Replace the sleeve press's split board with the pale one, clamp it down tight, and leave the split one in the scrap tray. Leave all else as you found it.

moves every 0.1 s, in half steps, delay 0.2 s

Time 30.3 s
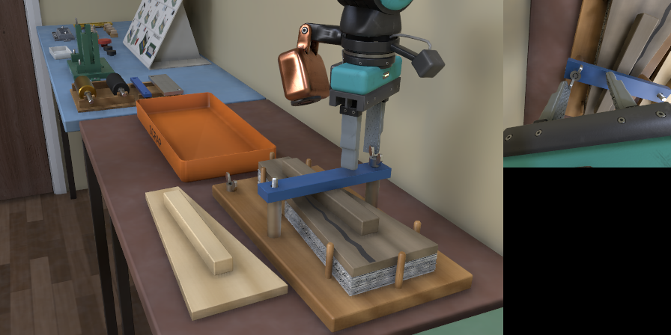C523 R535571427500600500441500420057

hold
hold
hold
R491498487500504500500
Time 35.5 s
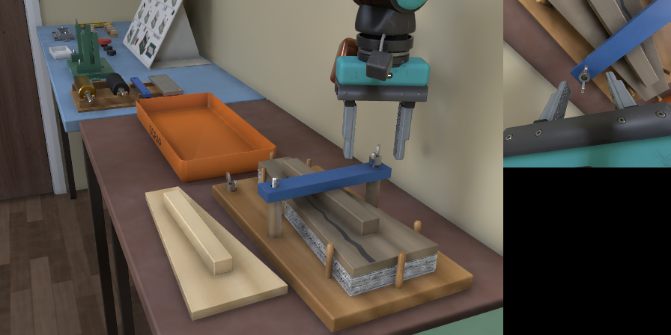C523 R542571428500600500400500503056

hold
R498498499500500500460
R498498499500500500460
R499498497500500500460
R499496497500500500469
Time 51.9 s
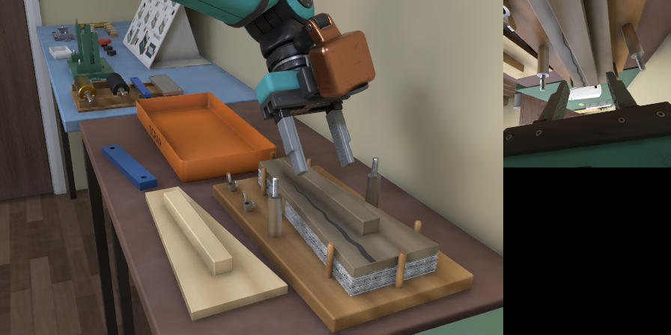C523 R525570417526578443591500542057

hold
R505516489498498499500
R509534480
R510548478
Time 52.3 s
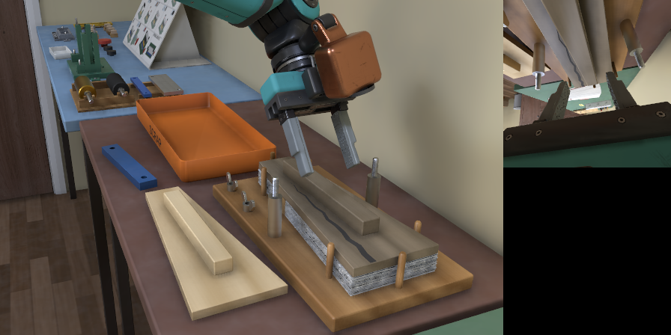C523 R526571416527577443591500542057

R507546485
R501530494
hold
hold
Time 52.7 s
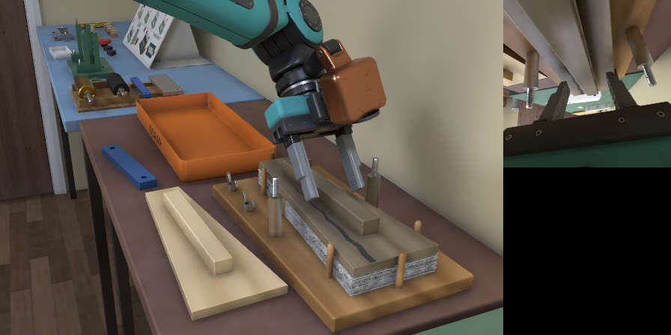C523 R527579414527577442591500542057

hold
hold
R501498498501500498460
R501498498501500498460
R499498497500500500460
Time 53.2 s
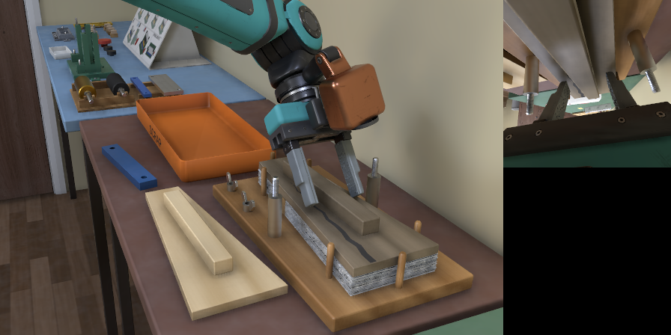C523 R527579414527577442591500542057

R499496497500500500468
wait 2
R498492499
R498470499
R497442501
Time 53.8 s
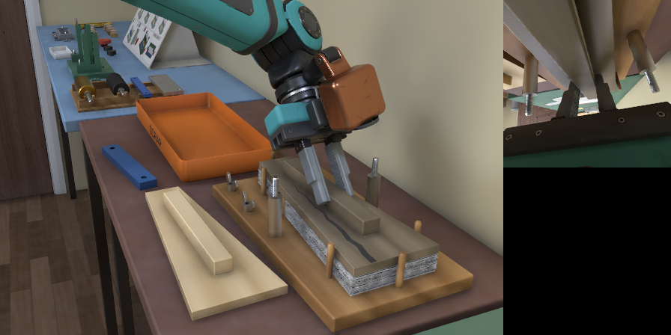C523 R527579414527577442591500542025

R492414507
R484402521
R471420549500502500500
R457446575
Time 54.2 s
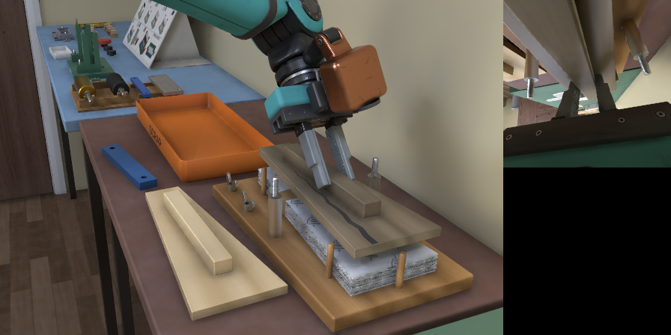C523 R527570414527577442591500542025

R448476591
R445488596
R442494599
R439496604500502500500
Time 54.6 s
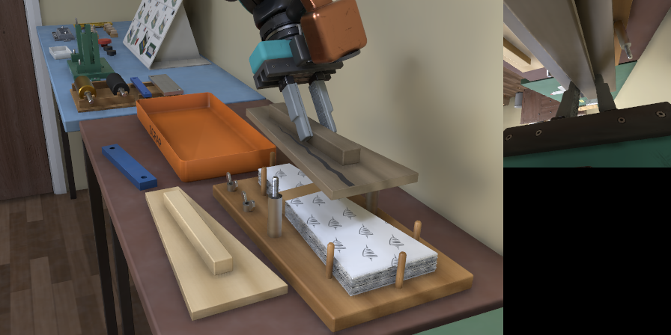C523 R519561427527577442591500542025

R436498612
R435498613
R436498612
R436496612
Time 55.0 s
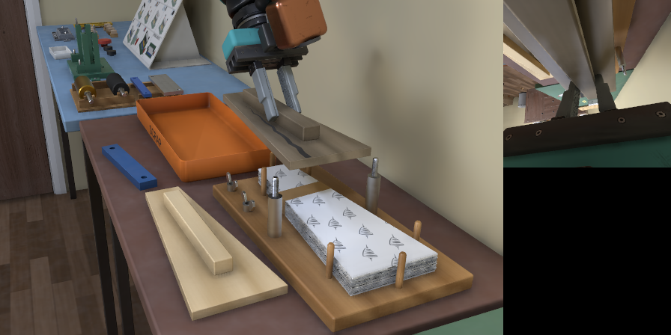C523 R509561446527577441591500541025

R436498612
R435498613500502500500
R436498612
R436498612
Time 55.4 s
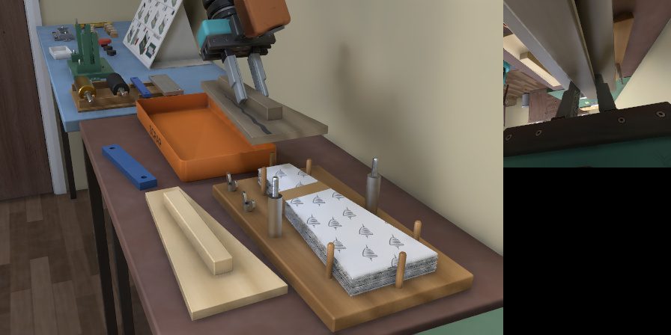C523 R498561466526577441591500541025

R437496610
R437498610502502501500
R440504602
R445512596500502500500
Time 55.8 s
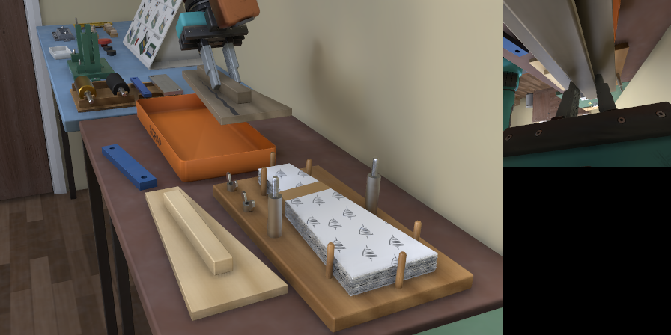C523 R487561486526576441592500540025

R453526580
R461540566
R475566541
R487580518502502501500
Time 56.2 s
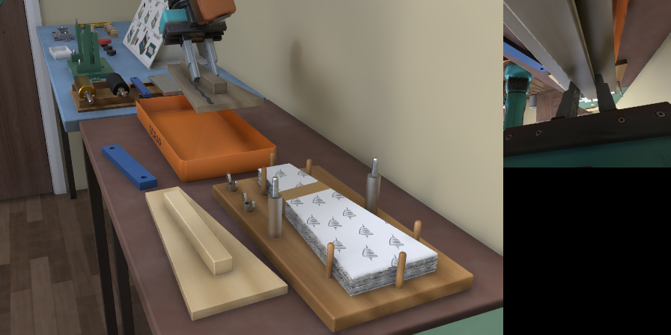C523 R477564503525576441592500539025

R497562503
R499530497
R499502497500500500500
R499496497
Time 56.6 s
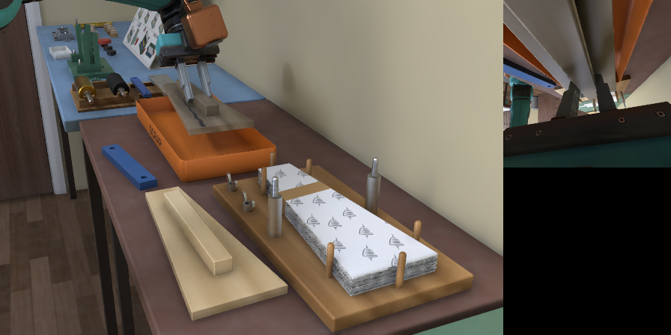C523 R475576507525577441592500538025

hold
R499500497
R500518496
R499538493
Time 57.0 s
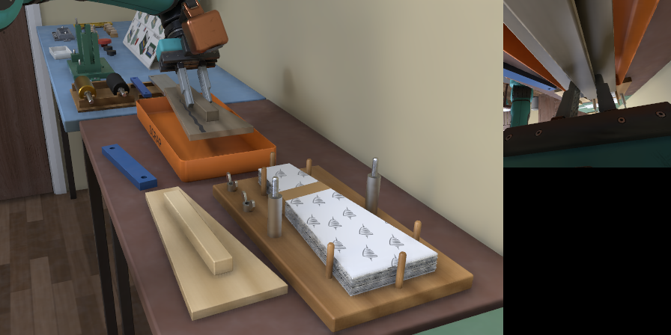C523 R475577507525577441592500539025

R501550494
R500548496
R500540496
R499534497
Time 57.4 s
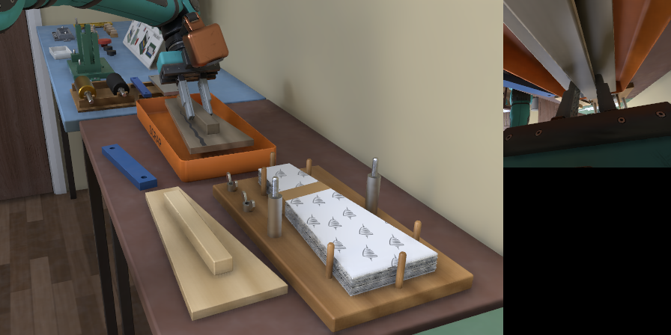C523 R475585506525577441592500539025

R499522497
R498508499
hold
hold
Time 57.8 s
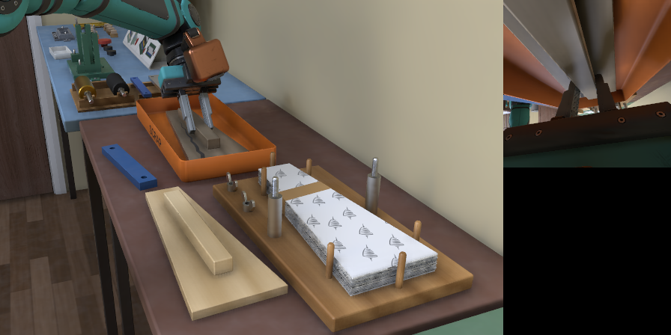C523 R475589506525577441592500538025

R499500497502500501533
hold
hold
hold
R499478497
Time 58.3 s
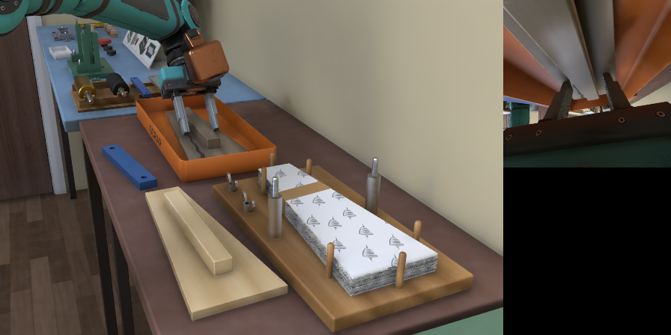C523 R475590506524577441592500538058

R499444497
R499422487
R501424463
R503450431
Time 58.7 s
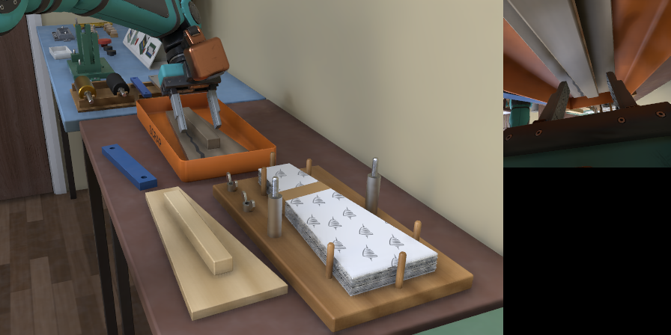C523 R475585506524577441592500539058

R507476402500498500500
R507492382
R507500374
R507504374503498499500
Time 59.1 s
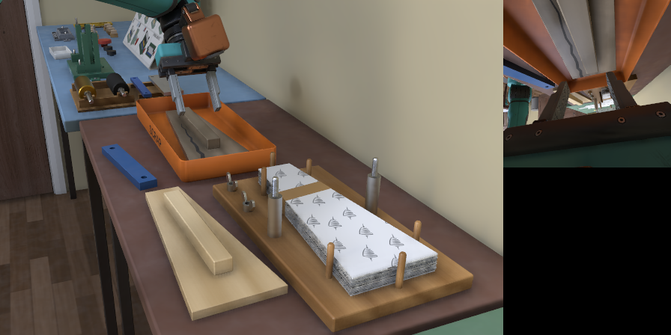C523 R476577494525577441592500539058

R509504374
R507504374502498501500
R507502374
R507502374500498500500
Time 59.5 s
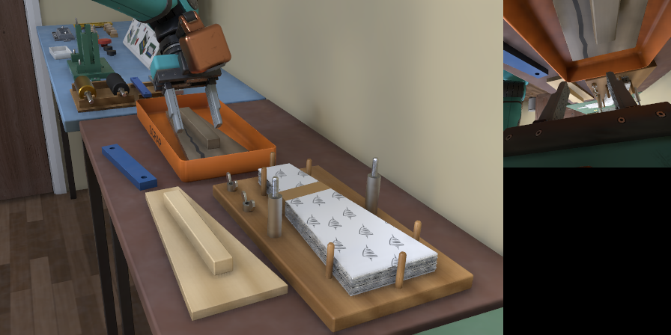C523 R478578472526578443592499540058

R507502374
R508502372500498500500
R510504373502498501500
R509504374
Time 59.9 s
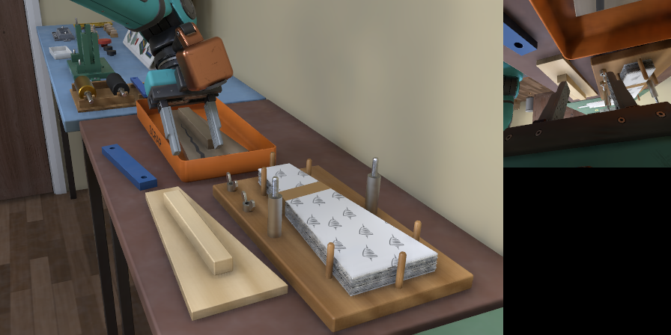C523 R480579450526578443591500541058

R507504374500498500500
R507502374500498500500
R507502374
R505502397502498501500
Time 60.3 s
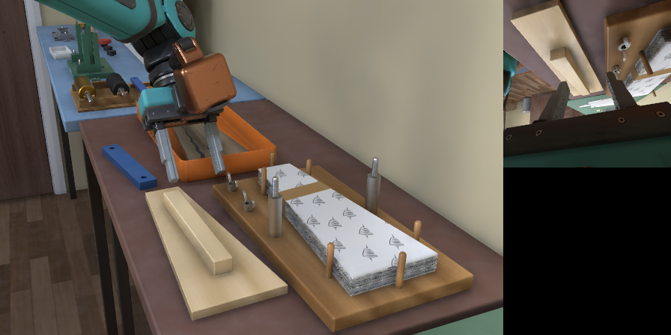C523 R481581428526578444591500542058

R502500437
hold
R500498496
hold
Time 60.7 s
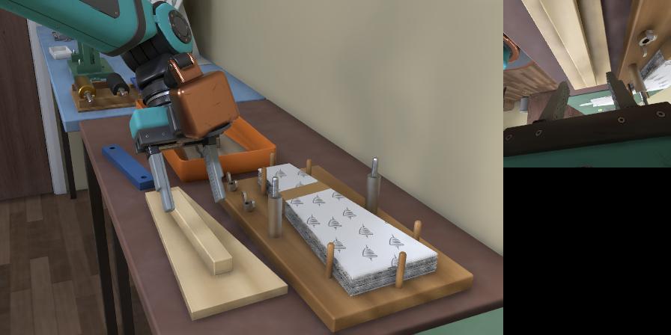C523 R482581412526579445590500543058

hold
R506516487
R510534478498500499500
R512550479
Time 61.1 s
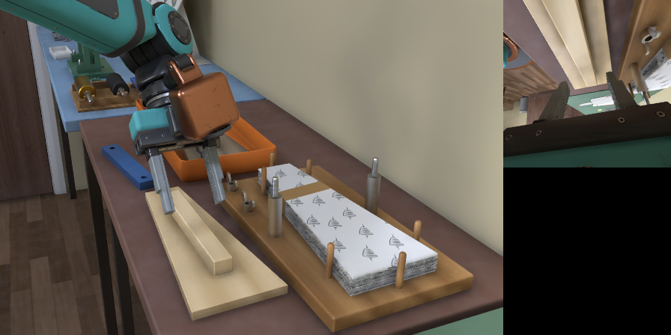C523 R483581412526579445590500543058

R506546487
R501532494
R499514497
hold
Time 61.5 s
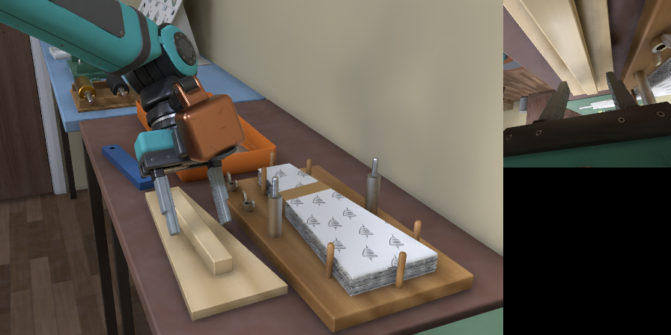C523 R484589409527578444590500543058

hold
R498498499500500500460
R499498497500500500460
R499498497500500500460
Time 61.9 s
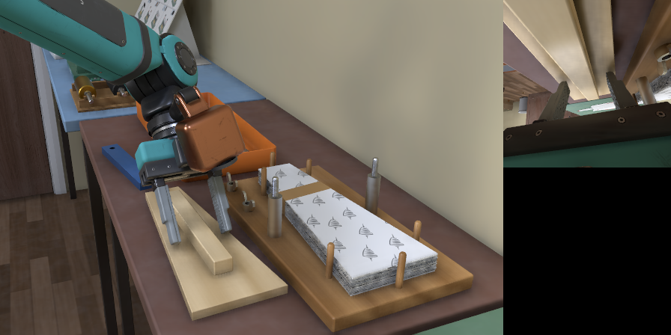C523 R484591409527578444590500543047

R499496497500500500474
R499490497
R499460497
R498422499
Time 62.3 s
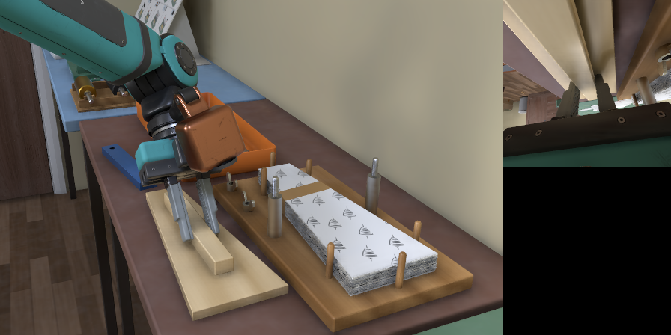C523 R484591409527578444590500543025

R498388499
R503376499
R515386500
R532404501
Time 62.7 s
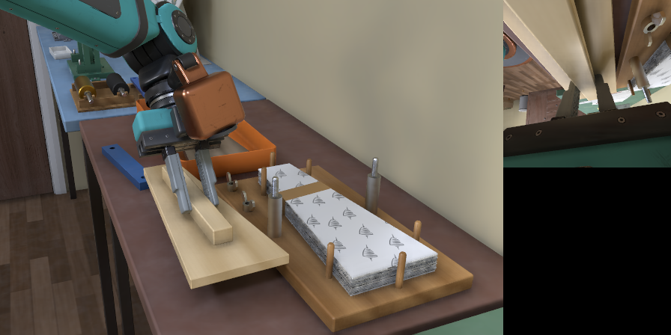C523 R484575409527578444590500543025

R559432505
R583454507
R603476510
R617488509499502497500
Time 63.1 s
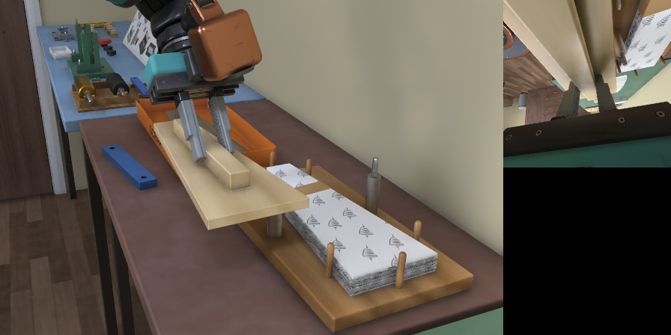C523 R493561410526579444590501543025

R623496510
R620502511
R608512509
R591526508
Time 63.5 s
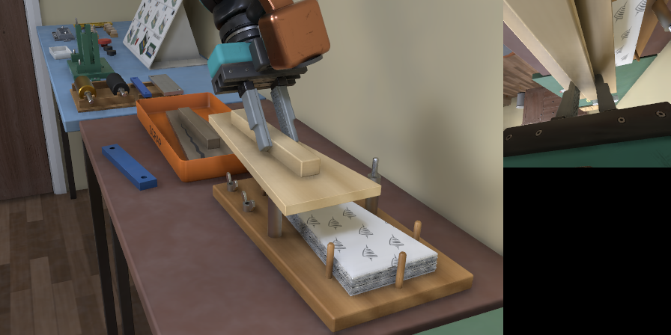C523 R514561412526578443591500542025

R559550505
R532568501
R509556500
R501528498
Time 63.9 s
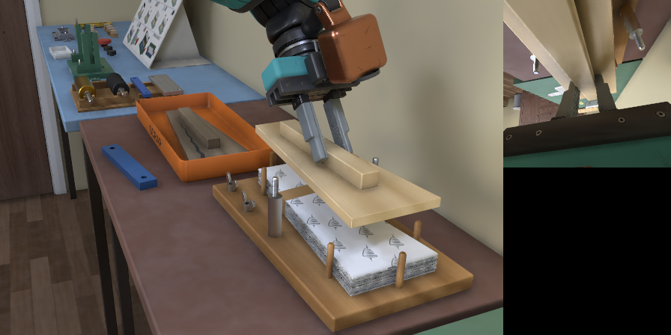C523 R527568414526578443591500542025

hold
hold
hold
R498502499
R497510501
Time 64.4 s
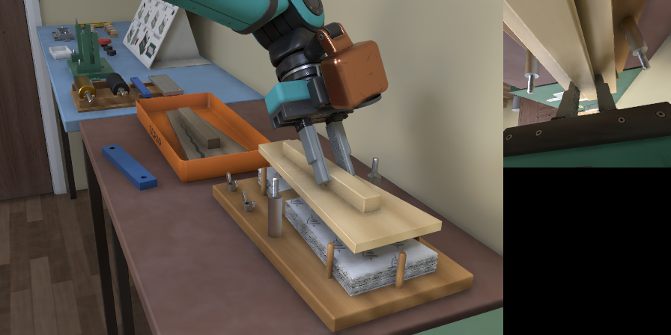C523 R527572414527578443591500542025

R497518501
R497524501
R496528498
R497528497
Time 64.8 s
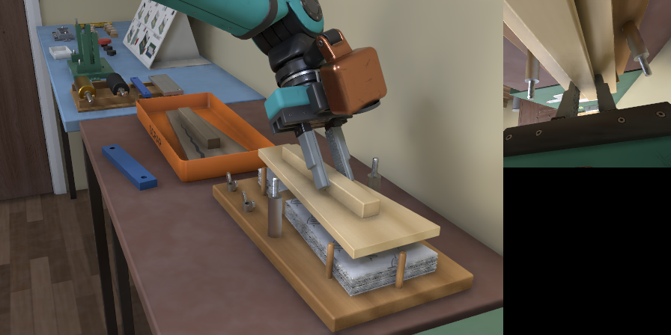C523 R527576414527578443591500542025

R499518497
hold
hold
R499498497500500500533
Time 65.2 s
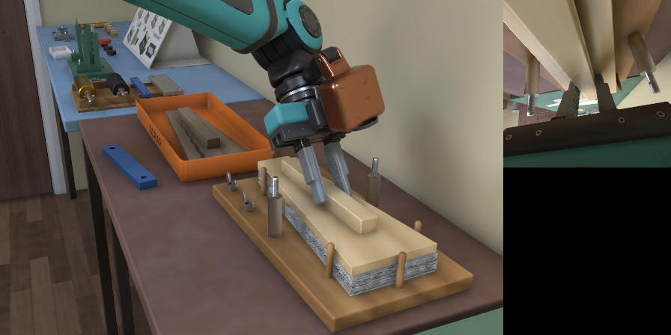C523 R527580414526578443591500542025

hold
hold
hold
R498492499
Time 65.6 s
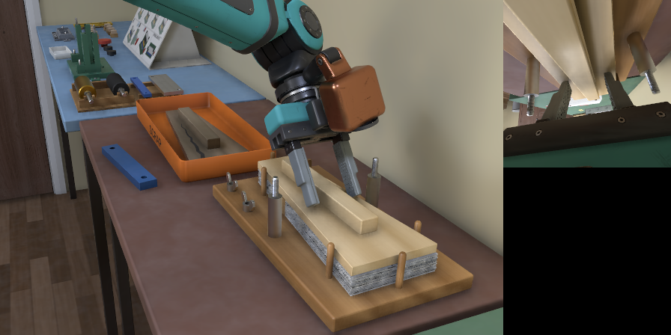C523 R527580414526578443591500542058

R495464502
R486436507
R459438527498498499500
R427464550495498498503
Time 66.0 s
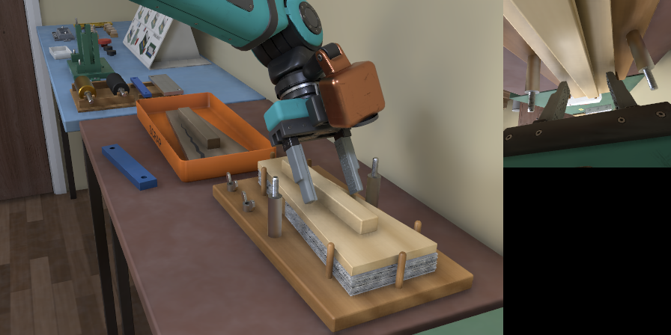C523 R526575415526578443591500542058

R404492571493496497500
R397500576493496497500
R395500577493496497500
R395500577493496497500
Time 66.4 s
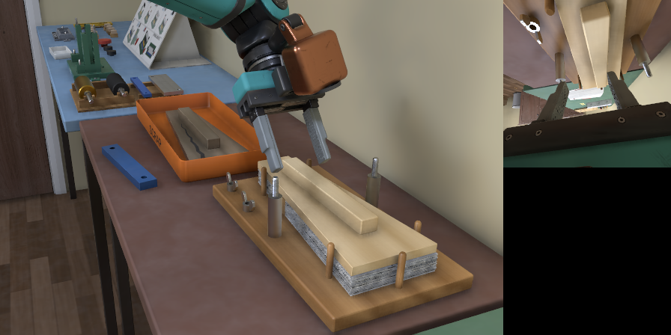C523 R512571425529575441590500544061

R395500577493496497500
R395502576493496497500
R395502576493496497500
R395502577493496497500
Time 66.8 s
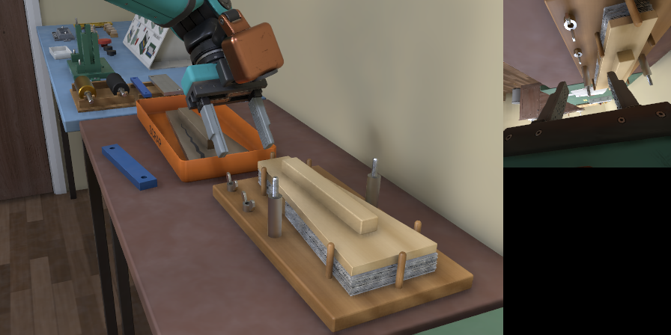C523 R494571439533572438588500547061

R395500577495496498500
R395500577495496498500
R395502577493496497500
R395502577493496497500
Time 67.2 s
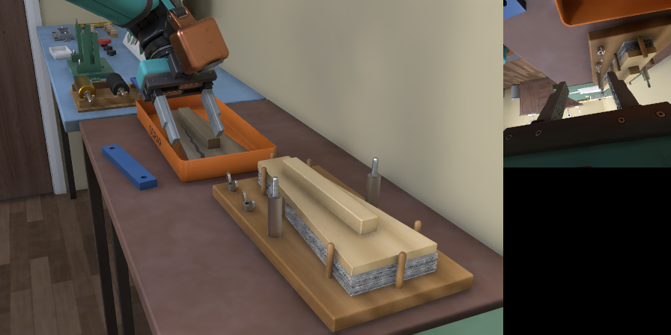C523 R476572453536568437587499549061

R395502577493496497500
R398504575493496497500
R408512568493496497500
R421526558493496497500
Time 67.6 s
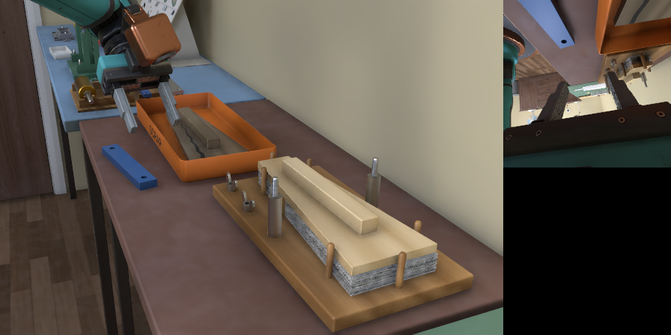C523 R457572466540564435586500552061

R445550539493496497500
R469570521
R489558506496498498500
hold
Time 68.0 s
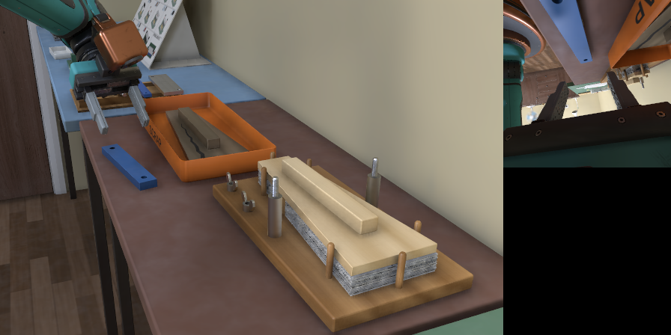C523 R446580475543560433584500554061

R499504497
hold
hold
R504516491
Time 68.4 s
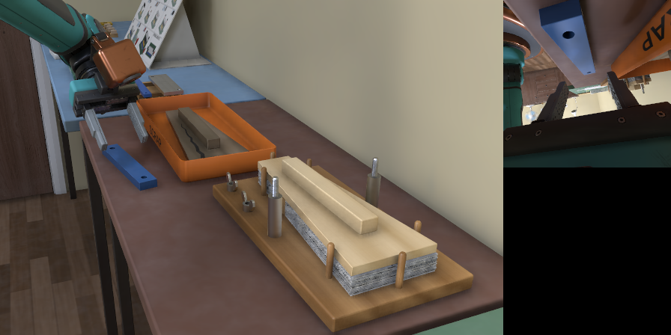C523 R446584475543560432584500554061

R507532484
R508546482
R505542489
R502530495
hold
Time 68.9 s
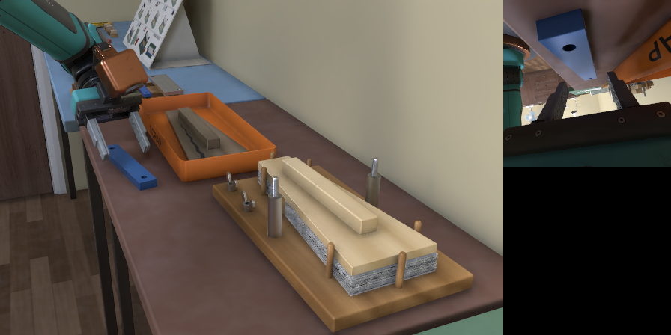C523 R447590473543560432584500554061

hold
hold
R498496499500500500460
R498496499500500500460
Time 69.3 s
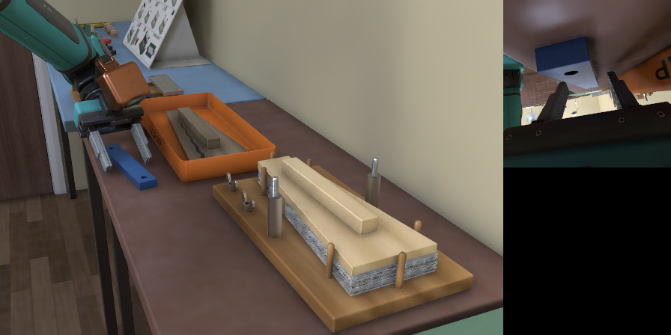C523 R448593473543560432584500554061

R498498499501500498460
R499498497501500498467
R499490497
R501456498500492500500
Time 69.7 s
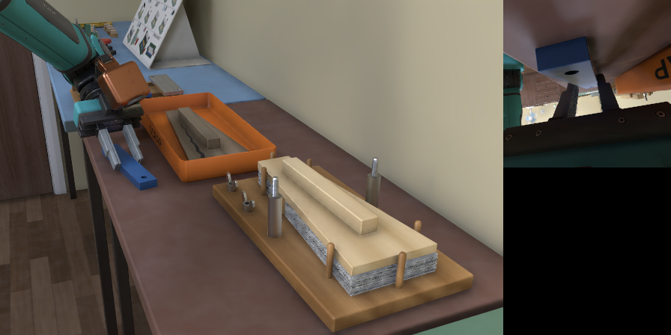C523 R447593473544560433584500554029

R503414499500484500500
R504380500500472500500
R507370499500466500500
R519384491500460500500
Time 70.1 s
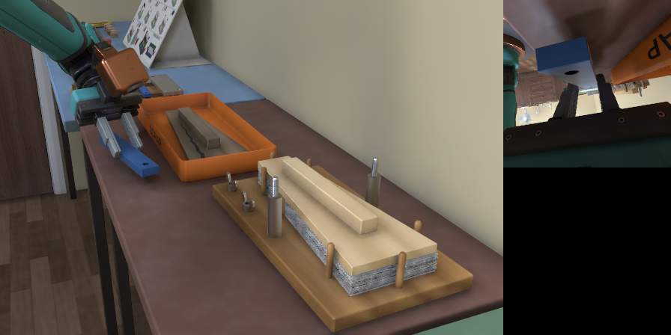C523 R448582473549560436580500561029

R532402482500460500500
R552426467501458498500
R567446454501460498500
R582466441501458498500
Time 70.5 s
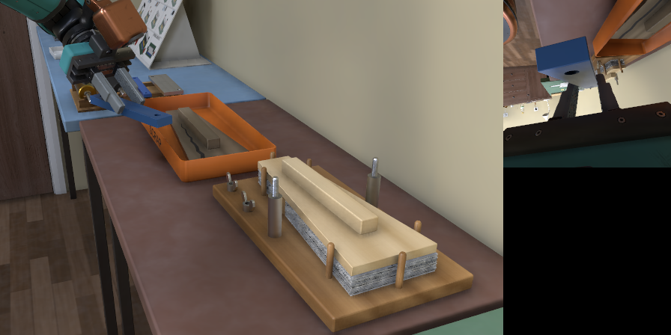C523 R453564471562560450563500578029

R592480432500460500500
R601490427500458500500
R605496424500460500500
R603498424501458498500
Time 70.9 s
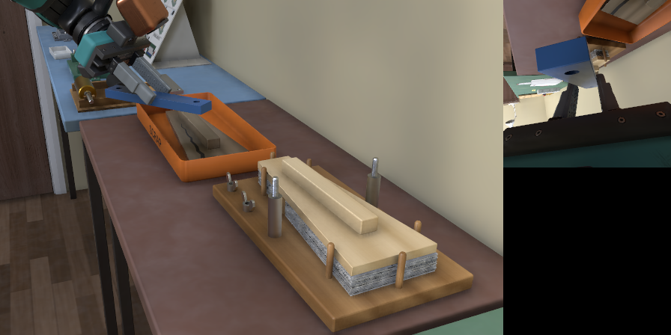C523 R469560460573560466542500591029

R603498424501458498500
R603498424501458498500
R604498422500460500500
R602498421502460501500
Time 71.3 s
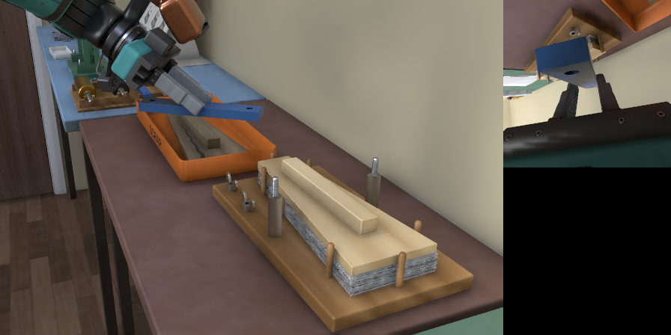C523 R488560448579560486518500598029

R601498423502460501500
R598498424503460499500
R595498427501460498500
R591498431501460498500
